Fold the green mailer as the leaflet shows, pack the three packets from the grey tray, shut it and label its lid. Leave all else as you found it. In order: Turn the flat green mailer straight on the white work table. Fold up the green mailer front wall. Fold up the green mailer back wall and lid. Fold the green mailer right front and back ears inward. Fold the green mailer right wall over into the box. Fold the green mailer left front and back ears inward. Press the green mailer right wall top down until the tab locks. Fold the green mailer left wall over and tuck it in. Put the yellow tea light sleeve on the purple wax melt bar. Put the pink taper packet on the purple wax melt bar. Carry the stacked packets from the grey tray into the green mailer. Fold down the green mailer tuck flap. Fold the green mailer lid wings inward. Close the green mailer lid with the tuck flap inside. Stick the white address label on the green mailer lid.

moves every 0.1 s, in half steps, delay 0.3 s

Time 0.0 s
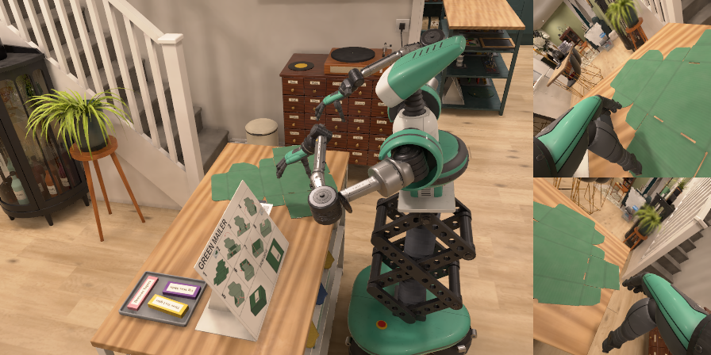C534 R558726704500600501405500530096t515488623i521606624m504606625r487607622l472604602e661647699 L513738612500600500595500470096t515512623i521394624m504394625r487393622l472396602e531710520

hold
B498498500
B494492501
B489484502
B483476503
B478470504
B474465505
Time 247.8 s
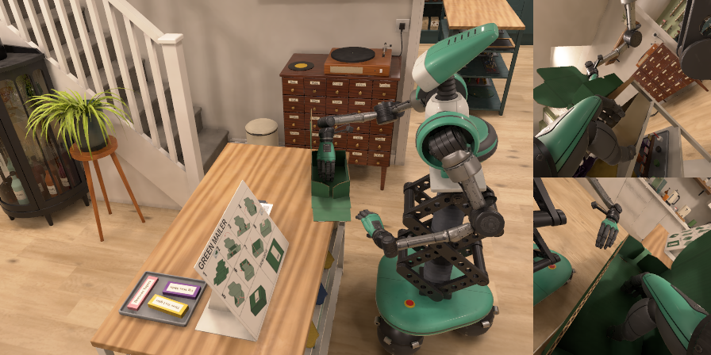C534 R552769656501600503491503400071t515507625i521591626m504595625r488594622l472595607e624730717 L582796595477573565506567426056t515488624i521418626m504418626r487417622l472416610e668750540

Rm500497501 L479446501
R501528504i500501500m500497501 L496438498
Rt499498500i500502499 L497436500
L497436503
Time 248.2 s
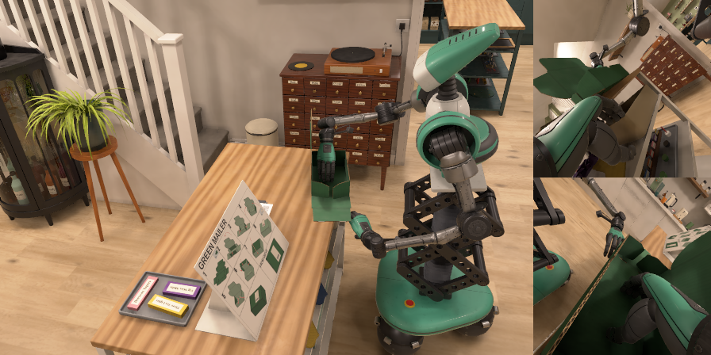C534 R552769656499600500491500400073t515504624i521590626m504593625r488592622l472594607e624731717 L570796596474573563509567426056t515488624i521418626m504418626r487417622l472416610e660754542

Rt499498500m500497501 L497434503501502499500
Ri499503500 L496432504502510496500e483490467
Ri499504500m499498502 L493428510499518493500r500492499e462492459
Rt500501500 L492430521497524491500r500491500
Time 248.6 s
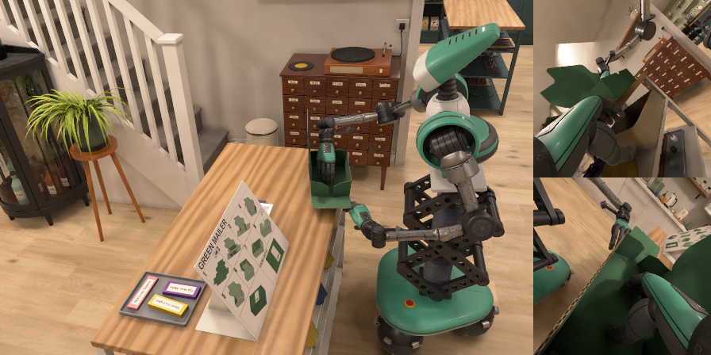C534 R552769655500600500491500400073t515503625i521589625m504592625r488592622l472594607e624731717 L570784596474573563509567426056t515488624i521417626m504418626r488420622l472416610e662752539

Ri499505500 L492432535497524491500m500499499
R503552506514500495500i499507501 L491438552496524493500r499486500
R494504505499500499500t500502500i499507501m499500503r500498500l500498501 L494506503500498500500r499482499
Ri499510501m499502503 Lm498497500r499478499
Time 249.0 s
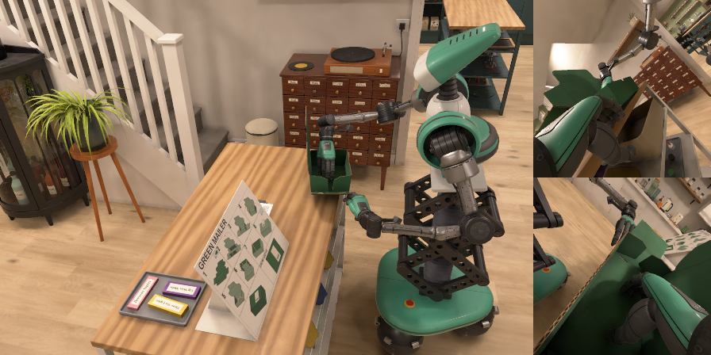C534 R552766655498600497492496400072t515501625i521588625m504590624r488592622l472594607e625731717 L570772596485575564506565425056t515489624i521417626m504419626r488429622l472416610e656750532

Ri500509500m500502502 L496522490494494503500r500482498
Ri500499500m500501500 L499494501m500500501r500488498
Ri501496500
Ri501496500 Lr500495499
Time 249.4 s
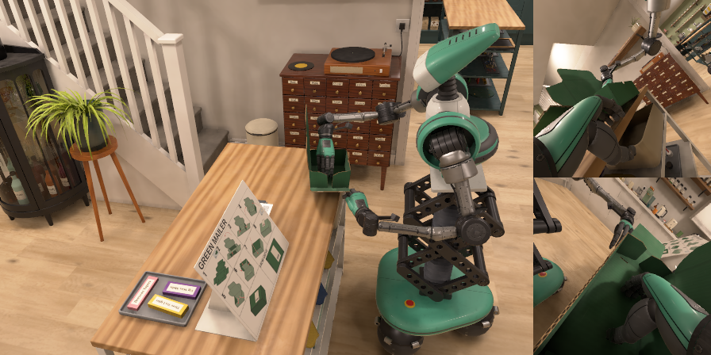C534 R551764656499600491492491401072t515503625i520592625m504588626r488591622l472593608e625731717 L570771598488574566507567426056t515489624i521417626m504417625r487417622l472416610e655751532

Ri500498500m500503501 Lr500497499
R501506501t500497500i500502500m499507501r500503500l500503499 L499500501r500498499
R500488500t500492500i500509500m499514500r500508500l500507497 L500510500r500499500
R500466497t500487499i500514499m499522499r500511500l500508496 L500520500r499500500
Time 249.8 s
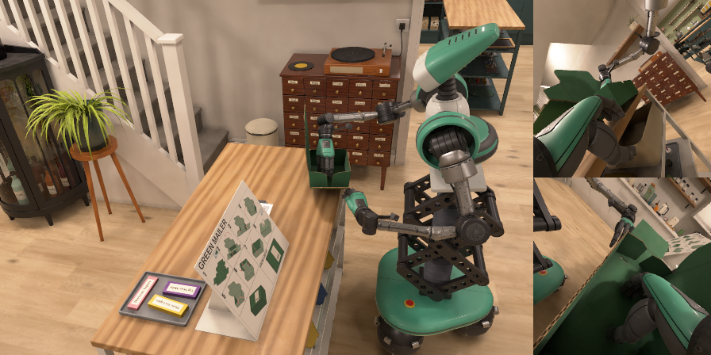C534 R551764655498600493492493401070t515504625i521591625m504587625r488590622l472592608e625731717 L570771598488575565506566425056t515489624i521417626m504417626r487409620l472416610e654751531

R500452489500500500500i500509499m500522498r500509500l500508496 L501528501r500501500
R502450479494500500500t500494499i500504499m500509499r500507500 L501530499r500506501
R503460468490500501500m501497500 L501530499
R503468459487502501500m501493501 L501530499r500506501
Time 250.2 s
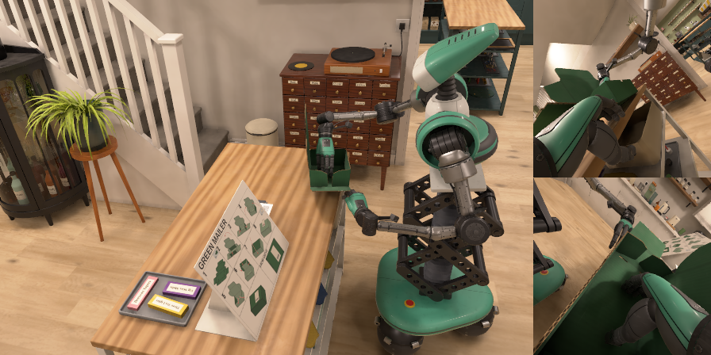C534 R551761656499600495492495401091t515495624i521600625m503601626r488598622l473598606e624730718 L570772598488575565506566425056t515489624i521417626m504417626r487408620l472416610e654751532

R502476455484502501500 L501528501r501505501
R502478452483502499500 L500526500r501504501
R499484449484500501500 L500518500r500502500
R499492449487500501500 L501508499r499500500
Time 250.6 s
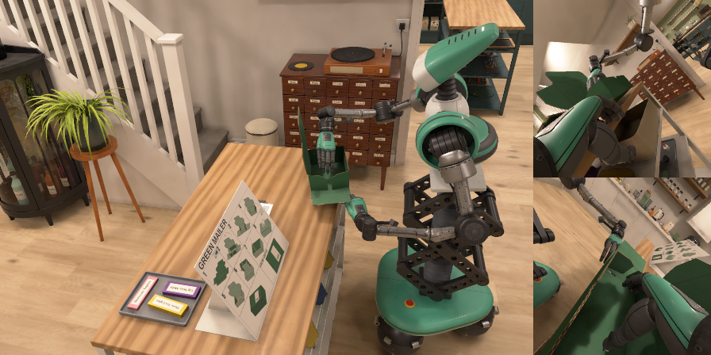C534 R551753649498599489491489401096t515489623i521604624m504607625r488605622l472603603e622729716 L570778598488575565505566425056t515489624i521417626m504417626r487415621l472416610e654751533

R498504448489500500500 Lr500499500
R498510448490502501500 Lr500499500
R495512447492502500500
R496512452493500501500
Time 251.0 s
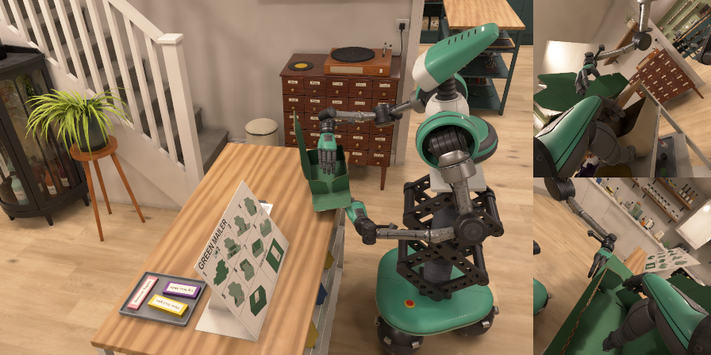C534 R551750639497598479491478403096t515489623i521604624m504605626r488605622l472603603e621731712 L570782598488575565505566425056t515489624i521417626m504417626r487418622l472416610e654752534

R497508467494500500500
hold
hold
hold
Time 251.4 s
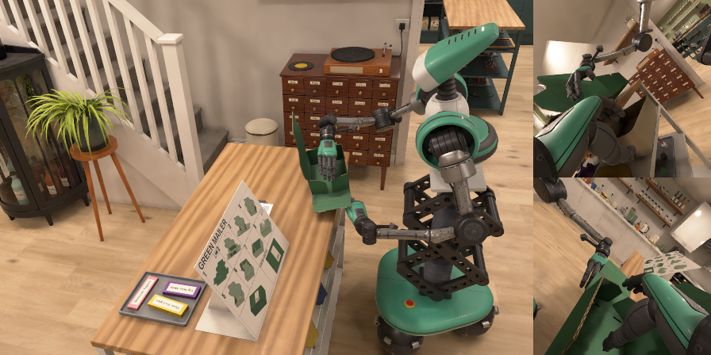C534 R550752628497596473490473404096t515489623i521604624m504605626r488605622l472603603e619734707 L570782598488575565505565425056t515489624i521417626m504417626r487417622l472416610e654752534

L500514500
L501530499
L503538500
L503538500
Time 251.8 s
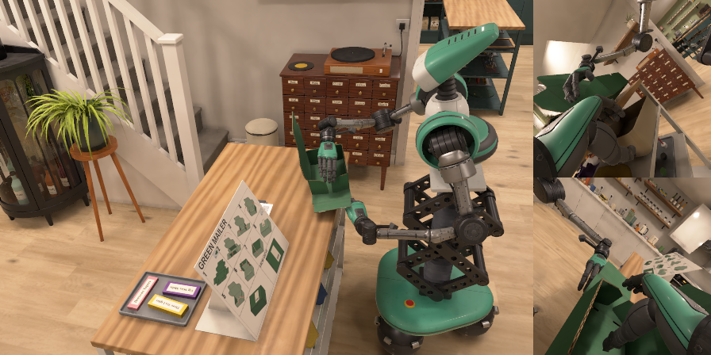C534 R550752627497596472490471405096t515489623i521604624m504605626r488605622l472603603e619735706 L570782598488575565505565425056t515489624i521417626m504417626r487417622l472416610e654752534

L503538500
L503538500
R500500500 L503538500
L501536499
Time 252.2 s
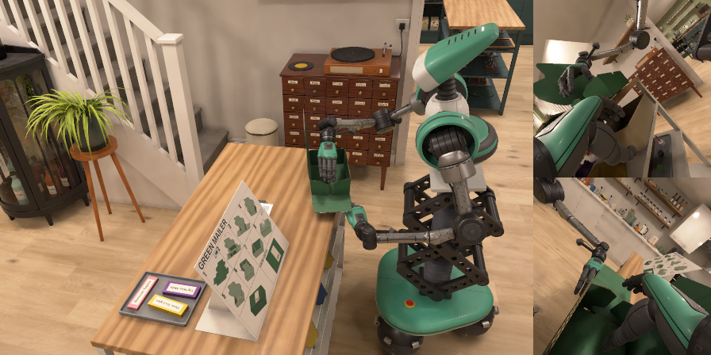C534 R550752627497596472490471405096t515489623i521604624m504605626r488605622l472603603e619735706 L570789598488575565505566425056t515489624i521417626m504417626r487417622l472416610e654753535

L501524499
hold
hold
hold
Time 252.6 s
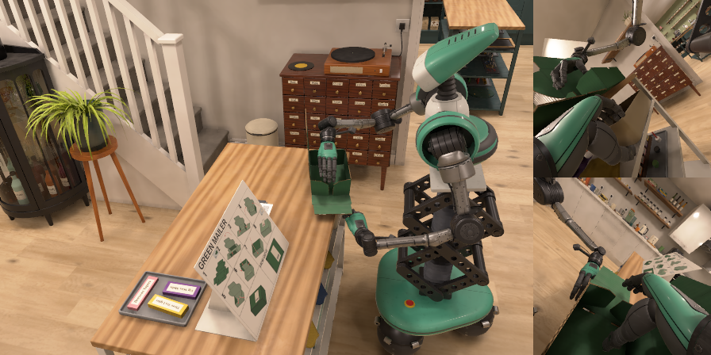C534 R550752627497596472490471405096t515489623i521604624m504605626r488605622l472603603e619735706 L571797598488575565505566425056t515489624i521417626m504417626r487417622l472416610e653754537

hold
hold
L500498497
hold
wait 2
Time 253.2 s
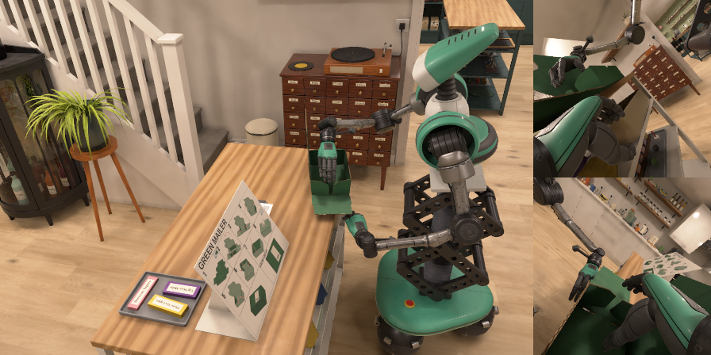C534 R550752627497596472490471405096t515489623i521604624m504605626r488605622l472603603e619735706 L571798598488575565505565425056t515489624i521417626m504417626r487417622l472416610e653754538

R504520499489496502500
R509540497479494503500e528526498
R510554499480494502500e528528495
R506548500489496502500e519520494
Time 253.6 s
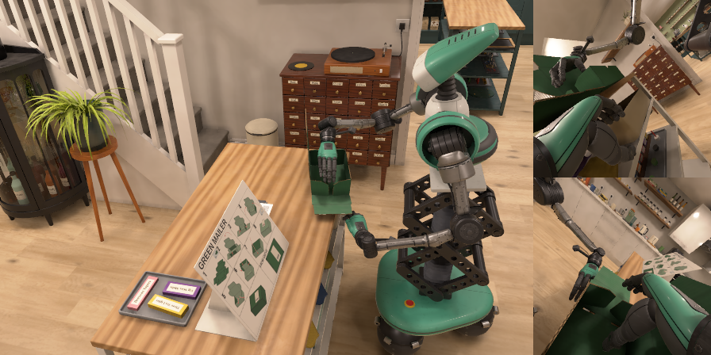C534 R550752626497596471490471405096t515489623i521604624m504605626r488605622l472603603e619735706 L571798597488575565505565425056t515489624i521417626m504417626r487417622l472416610e653754537

R501538499
R500522500t500502501i500501500m500498500r500498500l500499501 L500500500
R500508503497500500500i500499501
R500502506494500500500t500504501i500498501m500496500r500496500l500497501
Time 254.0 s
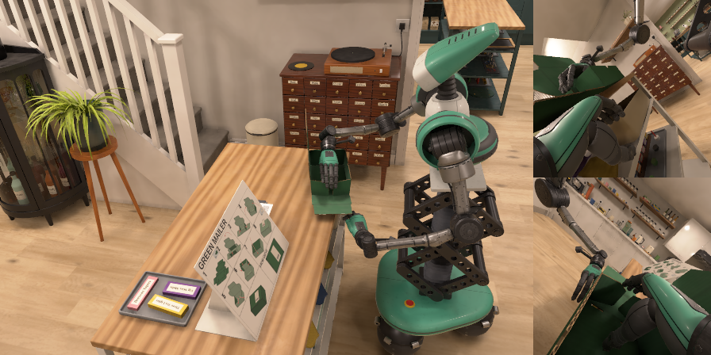C534 R552762626497592460495460408096t515489623i521604624m504605626r488605622l472603603e624739705 L571798597488575565505565425056t515489624i521417626m504417626r487417622l472416610e653754538

R501502507494500500500i500496501m500496500l499500500
R501504507494500500500t500506501i500495501m500495500r500496500l500499501
R501504510492500500500i500495500m500496500r500496500l500497502
R501504510492500500500t501507502i500497501m500499500r500495500l500495503
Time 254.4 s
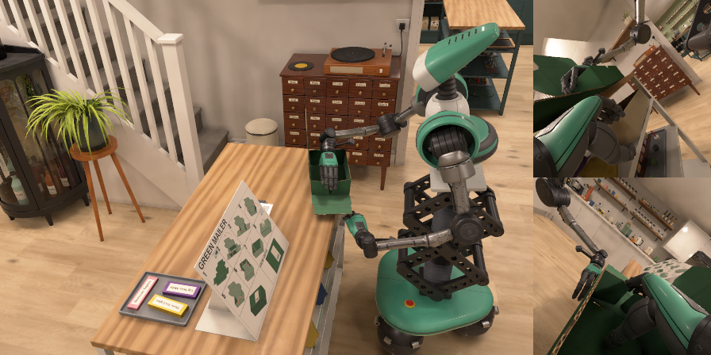C534 R551763626497591458495458409096t515491624i521604625m504601625r488602622l473600604e625741704 L571798597488575565505565425056t515489624i521417626m504417626r487417622l472416610e653754538

R501506510492500500500t500508502i500497501m500499500r500496500l500501500
R500506508490500501500t501507501m500499500r500496500l499500500
R500506508489500500500
R501506507489500500500l500499501
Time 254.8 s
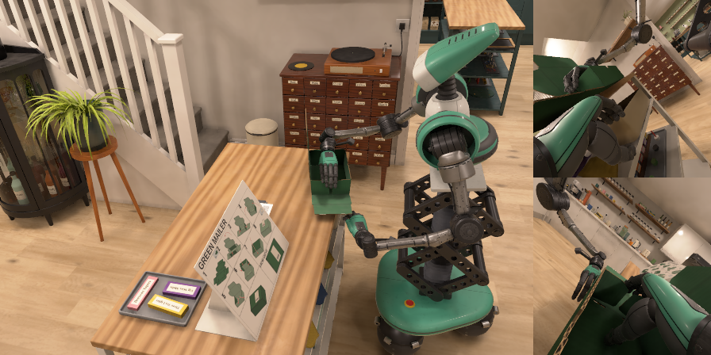C534 R552763628497589455495455411088t514495625i521598626m504597625r488597622l473599605e626741705 L571798597488575565505565425056t515489624i521417626m504417626r487417622l472416610e653754538

R501506507489500500500l500499501
R501506507489500500500t500501500i500499500
Rm500499500l499500500
R501508501l500499501
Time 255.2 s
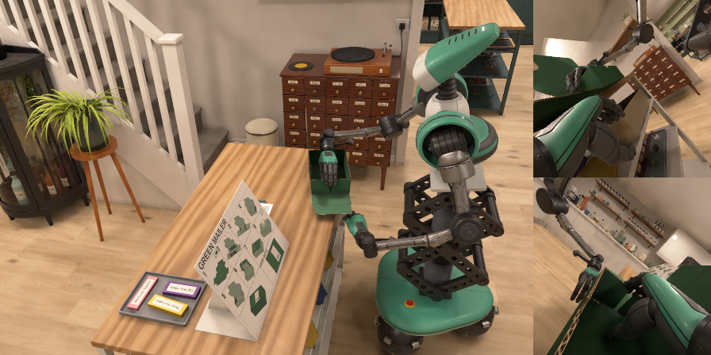C534 R551763630496586449495449414079t515503626i521596627m504597625r488593622l472598606e628742705 L571798597488575565505565425056t515489624i521417626m504417626r487417622l472416610e653754538

R501512499i500499500
R501516499r500499500
Rm500499500l500502499
R502516496t500500499i500498500
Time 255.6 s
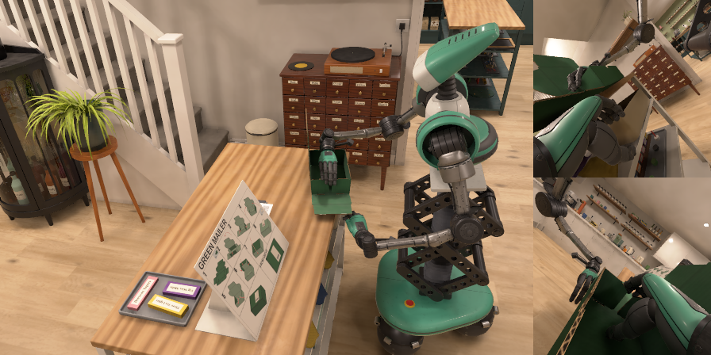C534 R552763631496584446495446416076t515505626i521596627m504596625r488593622l473597606e629743705 L571798597488575565505565425056t515489624i521417626m504417626r487417622l472416610e653754538

Rt500501500m500498500l499502499
Rt500503500i500496500m500497500r500499500l499502499
Rt500504500i500495500m500496500r500497500l499504498
Rt500504500i500495500m500496500l500505497
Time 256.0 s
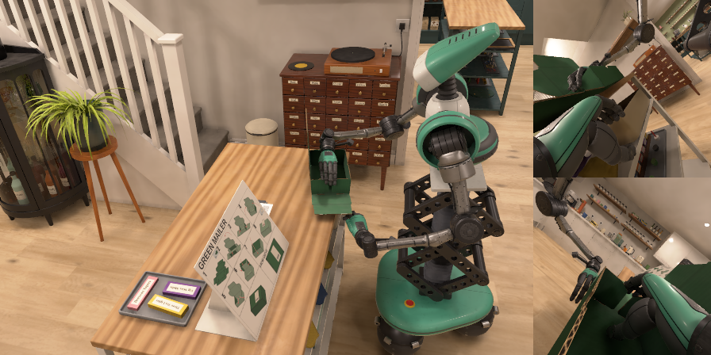C534 R552763631496584446495446416073t515507626i521594626m504595625r488593622l473598605e629743705 L571798597488575565505565425056t515489624i521417626m504417626r487417622l472416610e653754538

Rt500505499i500494500m500496500r500496500
Rt501506499i500493500m500495500r500495500
Rt501509498i500491499m500493499r500494500l500502499
Rt501511498i500490499m500491499r500498500l500502499
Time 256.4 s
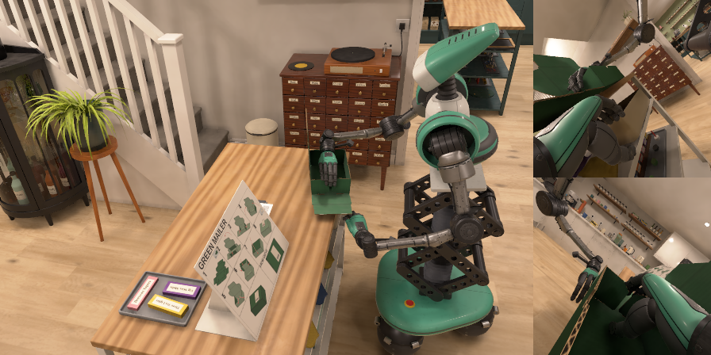C534 R552764631496584446495446416062t515513626i521590626m504591625r488590622l472603603e629744705 L571798597488575565505565425056t515489624i521417626m504417626r487417622l472416610e653754538

Rt499491500i500500499m500497500r499497500l500493503 L500492503500496503500
Rt499481501i500510500m500506501r499504500l500487507 L500474506501484510500
Ri501512500l499490505 L500462506501476513500
Rt500487500i500506500l500493503 L500474503
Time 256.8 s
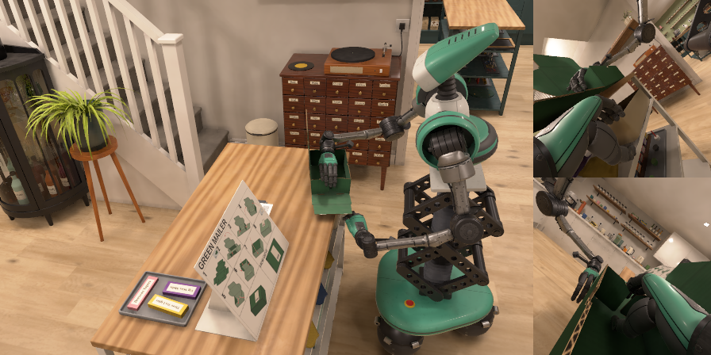C534 R552765630496584446495445416040t516525624i521578625m504581625r488586622l472606601e629744704 L571798597488575565505565425056t515489624i521417626m504417626r487417622l472416610e653754537

Rt500488499l500494503
R497502500t500489499i500499500l500494502 L499508501500504497500
Rt500489499
Rt500489499l500496501
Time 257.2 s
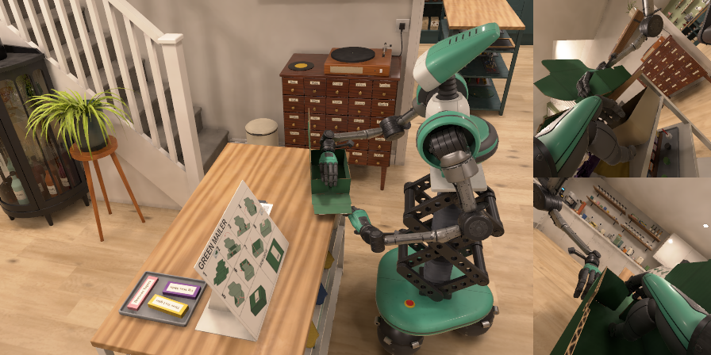C534 R552764630496583445496445417063t515511625i521590625m504588626r487589622l473593608e629744704 L570792598476574563510566426056t515489624i521417626m504417626r487417622l472416610e660753540

R501504501500500500500t499489499l500496501
hold
R500506503
L500498500
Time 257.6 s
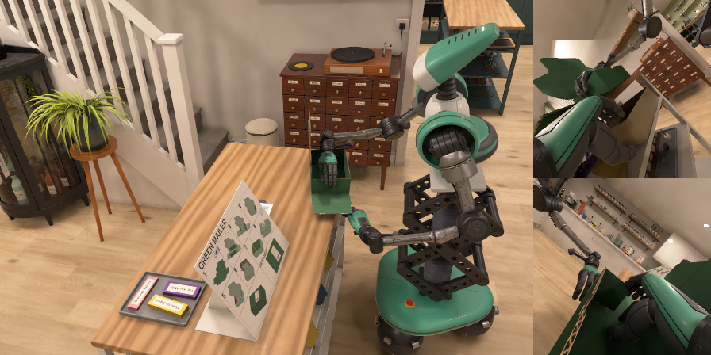C534 R552763630496584445495445416067t515507624i521589625m504589626r487589622l473588609e629744704 L570793598478574563509566426056t515489624i521417626m504417626r487417622l472416610e659753539

R501510504l500500501 L500478500500498503500
R501512504t500491500 L499454499500496503500
R501516507500500497500l500501500 L499438501501494504500
R501518507t500490499l499502499 L499434501
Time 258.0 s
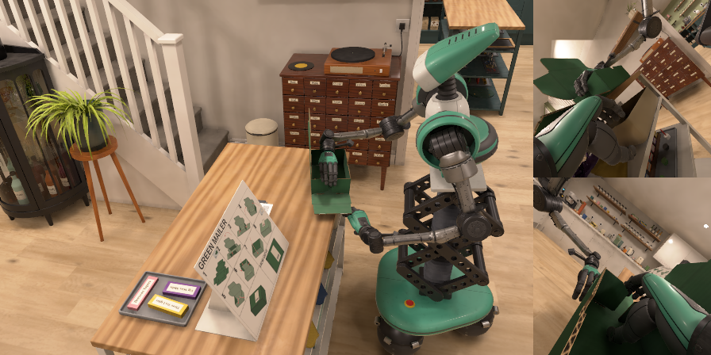C534 R552763630496584445496445417068t515505624i521589625m504589626r487589622l473587610e629744704 L570793598478574563509566426056t515489624i521417626m504417626r487417622l472416610e659753539

Rl499503499 L496434501501502499500
Rl499502499 L494434500502510496500
Rt500486499i500499500l499502499 L491438511500518492500
L492442524496522490500m499499499
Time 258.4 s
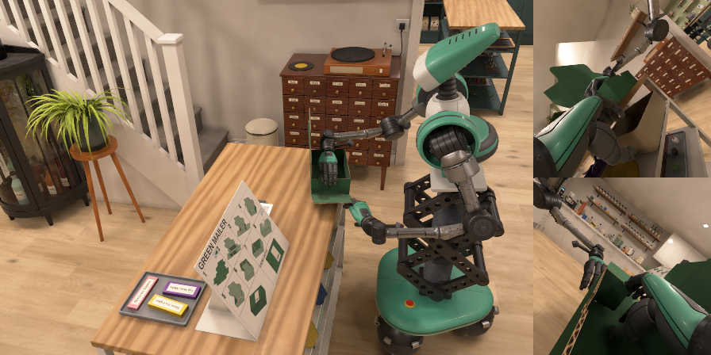C534 R552764630496584445496445417066t515508625i521589625m504589626r487589622l473589609e629744705 L570781598474574563510566426056t515489624i521417626m505418626r487417622l472416610e663751538

Rt500486498l499503499 L492446538495524488500m499498499
L493450539493522487500
Rt501486498 L491468503495516491500m499497500
L490490452
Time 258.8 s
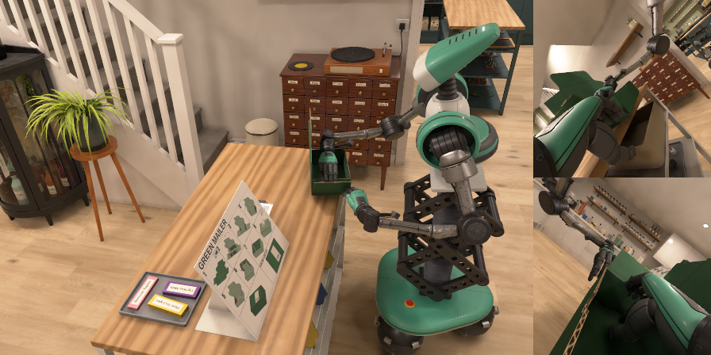C534 R552764630496584445496445417066t515508625i521589625m504589626r487589622l473590609e629744705 L570768601486576564504565424055t515489624i521417626m504420625r487417622l472416610e656751532

R501486504 L487504419m500497501
R503454509501502499500t501486499 L480504417499504499500
R501440521511502498500t501491499 L455500443494510497500
R501450537526500498500t500499501i500502500m500502500r500503500l500502499 L429494473490516495500m500501500
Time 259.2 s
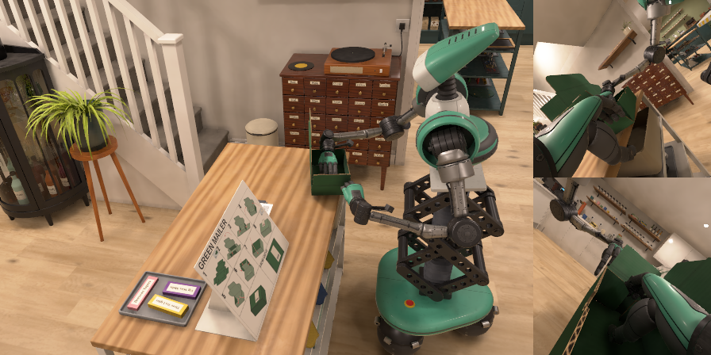C534 R552764630496584445495445416066t515508623i521589625m504589626r487589622l472592608e629744705 L569763598496578563500563422056t515489624i521417626m503417625r487417622l472416610e646750528

R501470548535500497500t500499501i500496501m500499500 L435494495490514495500
R500482552538500497500t499491500i500503500m500502500 L465496503
R502498552538500497500t499497501i500503500 L490498507m501501500
R504512554538498497500t500505501 L496498507
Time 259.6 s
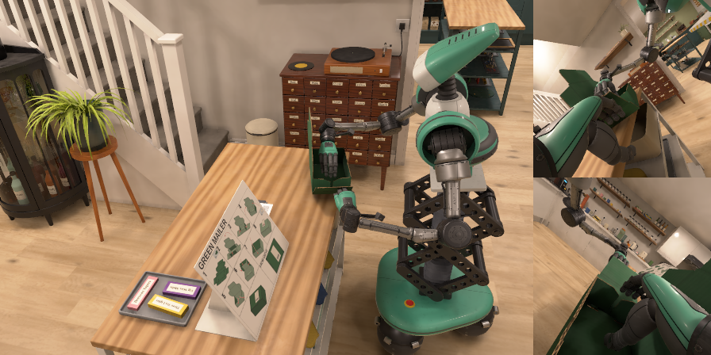C534 R552754636497590456494456411079t516495623i521589625m504589626r487591622l472591609e627740709 L559763588502580560495560420057t515489624i521417626m504417626r487417622l472416610e636748524

R501530557538498497500 L493498507
R496544558538500497500t500510500 L491498505
R497562547533500497500t500512502i500493500m500497499 L491498505
R499570534524500499500t500499500i500501500m500501500 L493498507
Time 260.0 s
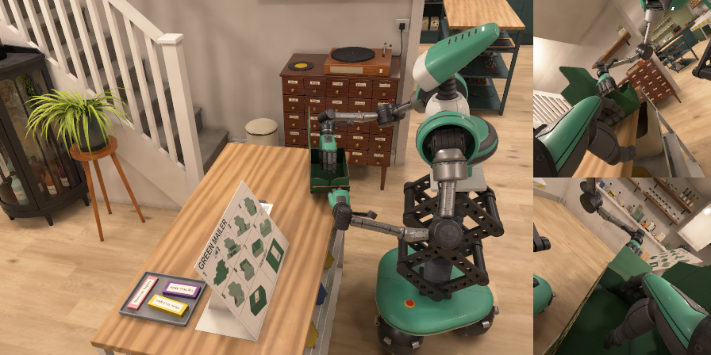C534 R553755648499598481494481402082t515494625i521591626m504591626r487592622l473591609e624732715 L556763589504581558494558419056t515489624i521417626m504418626r487417622l472416610e629747524

R501558518t500499500i500501500m500501500 L493498507m499500499
R501538507506500500500t500509500i500496500m500498500 L493498507
R500526500t501523499i500488500m500494500 L493496507
R501534501t501523499i499487500m499494500 L493498507m500499500
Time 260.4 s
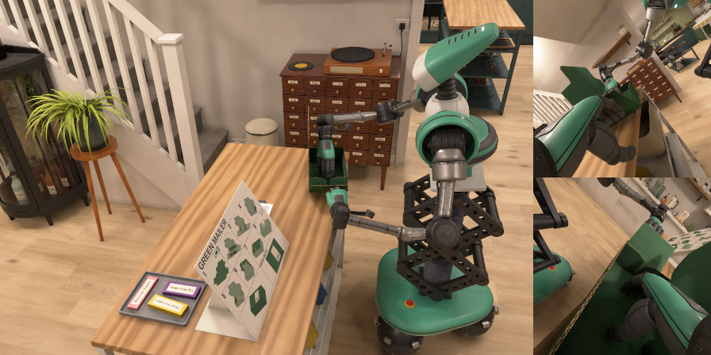C534 R552768658500600502494502400073t515502625i521589626m504590625r487592622l473591609e624730717 L554763590504581558494558419056t515489624i521417626m504418625r487417622l472416610e627747524

R501536504t501514499i499492500m499497500 L491500505
Rt500503499i500497500m500501500
Rt500494499i500501500m500504500 Lm500499501
R501536504t500492500m500504501
